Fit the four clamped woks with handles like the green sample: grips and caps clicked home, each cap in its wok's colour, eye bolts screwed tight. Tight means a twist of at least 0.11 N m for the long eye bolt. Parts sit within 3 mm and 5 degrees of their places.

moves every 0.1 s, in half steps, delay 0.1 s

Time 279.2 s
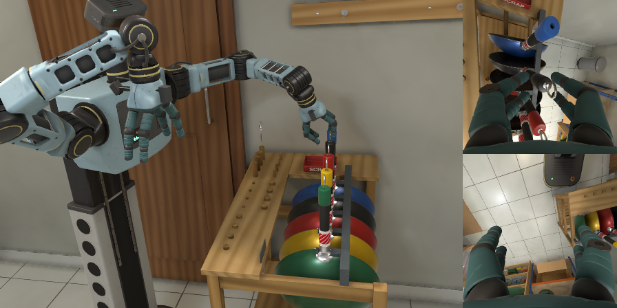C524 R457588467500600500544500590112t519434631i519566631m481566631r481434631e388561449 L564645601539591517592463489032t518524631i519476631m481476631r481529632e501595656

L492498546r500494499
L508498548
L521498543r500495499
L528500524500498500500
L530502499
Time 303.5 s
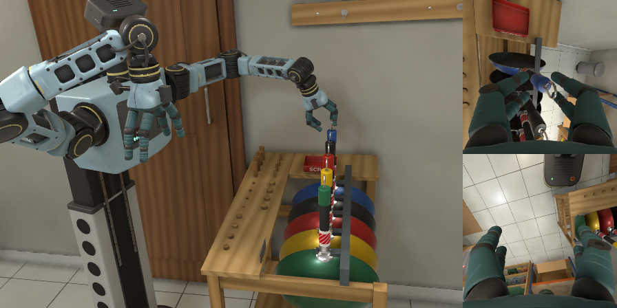C524 R457588467500600500544500590112t519434631i519566631m481566631r481434631e388560449 L570644626539591517592463487032t519524631i519476631m481476631r481529632e490596667

L481498535r500495499
L497498548r500494498
L513498546r500493498
L524498540r500495499
L530500517
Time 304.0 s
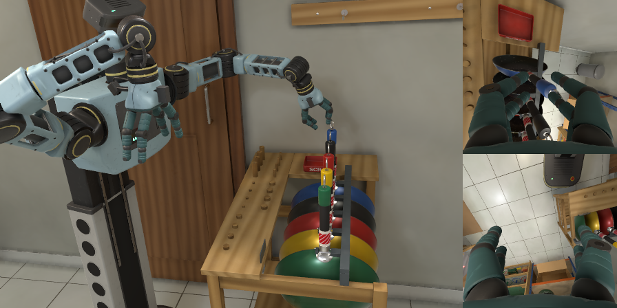C524 R456587467500600500544500590112t519434631i519566631m481566631r481434631e387560449 L568644633539590517592463488032t519524631i519476631m481476631r481520630e486596670

L526502490r500503501
L514500465r500505501
L501500451r500506502e525498482
L483498451r500506501e515496490
L471498457r500504501
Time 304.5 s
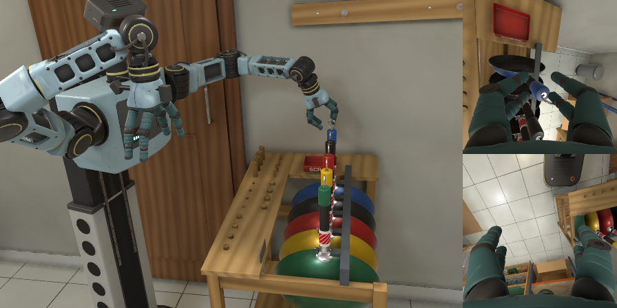C524 R457587468500600500544500590112t519434631i519566631m481566631r481434631e388560449 L572644631539591517592463489032t519524631i519476631m481476631r481525631e490596667

L465496481
L469496508r500497500
L480498533r500495499
L494500547r500493499
L510500548
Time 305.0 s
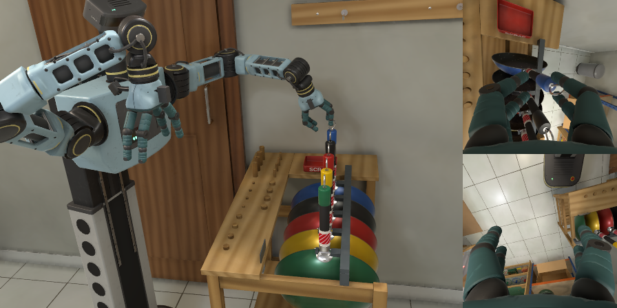C524 R457587467500600500544500590112t519434631i519566631m481566631r481434631e387560449 L568644629539590517592463488032t519524631i519476631m481476631r481528632e488595669

L522498541r500495499
L529500519
L528500494r500502500
L518500468r500504501
L503498452r500505501
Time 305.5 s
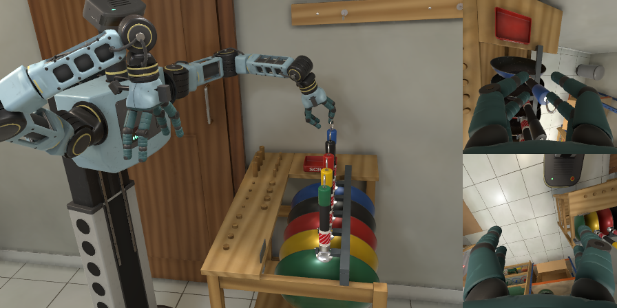C524 R457587467500600500544500590112t519434631i519566631m481566631r481434631e388560449 L572644634539591517592463488032t519524631i519476631m481476631r481519630e487595669

L487498449r500506501
L472498455r500504501
L466496477
L467496504
L477498530r500496499
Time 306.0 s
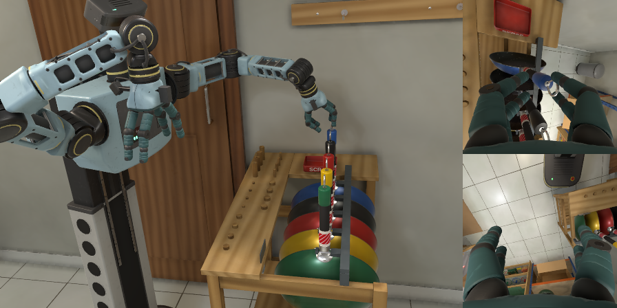C524 R457588467500600500544500590112t519434631i519566631m481566631r481434631e387560449 L569644626539590518592463488032t519524631i519476631m481476631r481529632e490596667

L492500546r500494499
L508500548r500493498
L521498543
L527500522
L529500498r500502501
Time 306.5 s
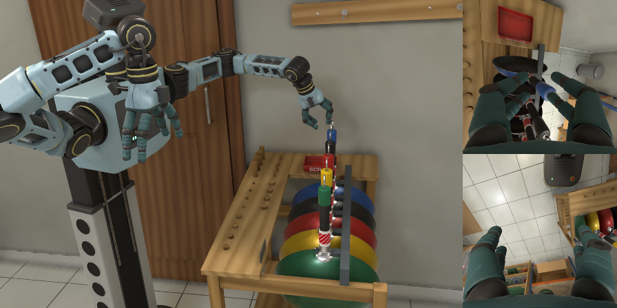C524 R456587467500600500544500590112t519434631i519566631m481566631r481434631e387560449 L569644634539590517592463488032t519524631i519476631m481476631r481520630e486595670

L519500471r500504501
L505500457r500505502
L492500456r500506502
L486498463
L486496475r500501500
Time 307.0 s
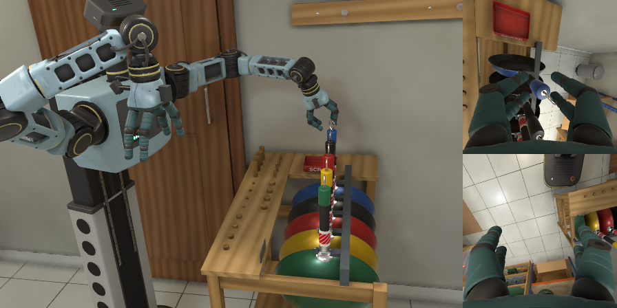C524 R457587467500600500544500590112t519434631i519566631m481566631r481434631e388560449 L572645630539591517592463489032t519524631i519476631m481476631r481527632e490596667

L489496487
Lr500495499
Lr500493499
Lr500491498
Lr500490498
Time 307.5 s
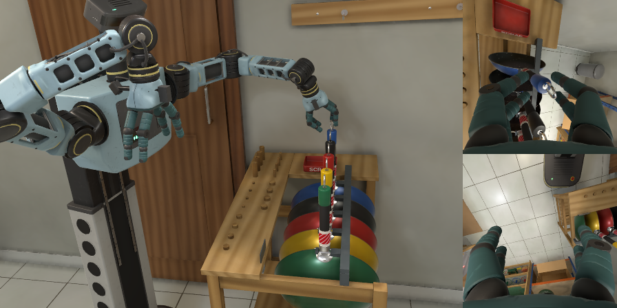C524 R457587467500600500544500590112t519434631i519566631m481566631r481434631e387560449 L571645627539590517592463489032t519524631i519476631m481476631r481531632e490596666

L500492496497494508500t500496500i500505500m500504501r500497499
L511484489489480521500r500498499
L520476486480460533500t500496500m500504500
L524470484472440538500t500496500i500505500m500505500
L524472489467426538500t500496500i500505500m500505500
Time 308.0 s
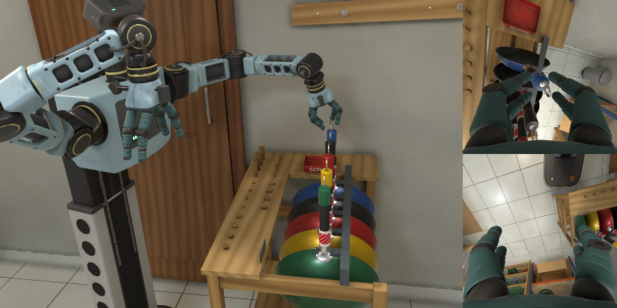C524 R456587467500600500544500590112t519434631i519566631m481566631r481434631e387560449 L573643626525596515596474504023t519520631i519480631m481479631r481529631e495596662

L518478495465418537500t500496500i500505500m500505500
L508486499468416527500t500496500i500505500m500505500
L503492501478414515500t500496500i500505500m500505500
L498496501491414505500t500496500i500505500m500505500
L498498501498414501500t500496500i500505500m500505500
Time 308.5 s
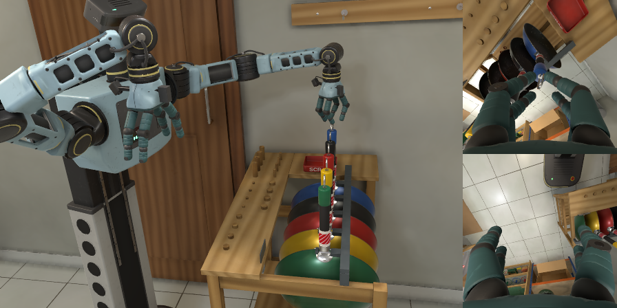C524 R457587467500600500544500590112t519434631i519566631m481566631r481434631e387560449 L576639625500600500580500560010t519513631i519488631m481487631r481528631e504596651

L497502499500414500500t500496500i500505500m500505500
L498512501500412500500t500496500i500505500m500505500
L498520501500428500500t500496500i500505500m500505500
L498524501500454500500t500495500m500504500
L496522501500496500500t500496498i500507497m500507497r500492498
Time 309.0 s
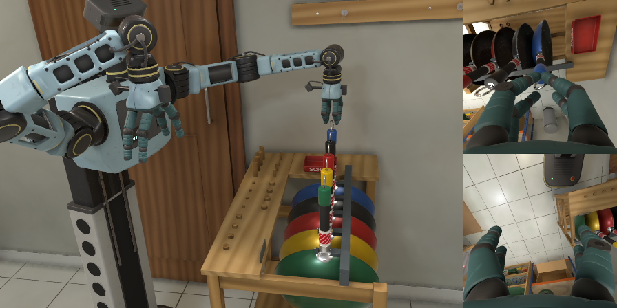C524 R457587467500600500544500590112t519434631i519566631m481566631r481434631e387560449 L576642625500600500534500594000t519508631i519494631m481494631r481528631e504597650

L496514501500540500500t500492496i500514494m500513494r500484497
L497506499499582498500t500497500i500502500m500500501r500496501
L497502499499618498500i500501500m500496502r500498501
L497500499500640500500r500498501
L497498499500652500500
